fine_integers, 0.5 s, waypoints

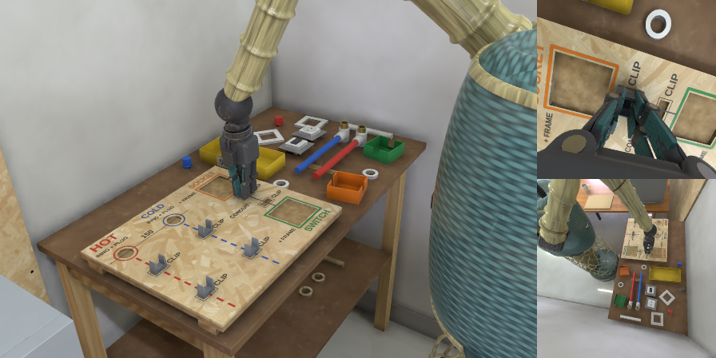R 693 -96 63, 0 -9 -100, -100 3 0, 15. Base. Camera 10 809 739, 48 -72 -50, -84 -54 -3
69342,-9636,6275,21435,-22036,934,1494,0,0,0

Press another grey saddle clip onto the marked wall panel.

69350,-9669,6555,21440,-22024,913,2813,-2,0,-4
